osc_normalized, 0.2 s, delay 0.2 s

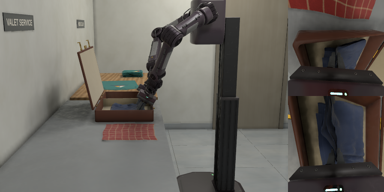R 476 -4 63, 48 23 -85, 87 3 49, 6. L 467 151 61, 49 -17 -86, 87 3 49, 6. Base. Camera 393 2112 571, 2 -98 -21, -100 -2 0

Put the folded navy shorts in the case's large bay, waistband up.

[-0.003, 0.001, -0.001, 0.000, 0.000, 0.000, 0.92, -0.002, -0.003, -0.003, 0.000, 0.000, 0.000, 1.00, 0.000, 0.000, 0.000]
